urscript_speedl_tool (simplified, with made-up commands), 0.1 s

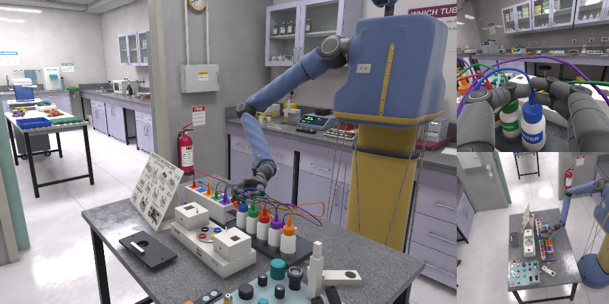R 53 514 1172, -43 4 -90, -90 9 43, 0, tips 0 -14 158, 15 3 160, -15 13 161. Base. Camera 690, 0 27 96, 100 1 0

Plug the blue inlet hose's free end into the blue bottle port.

speedl(in_tool([-0.003, 0.004, 0.001, 0.00, 0.00, 0.00]), a=5)
rq_move(255)
set_thumb([0.000, 0.000, 0.000])
set_index([0.000, -0.009, -0.002])
set_middle([0.000, 0.000, 0.000])
set_base([0.000, 0.000, 0.00])
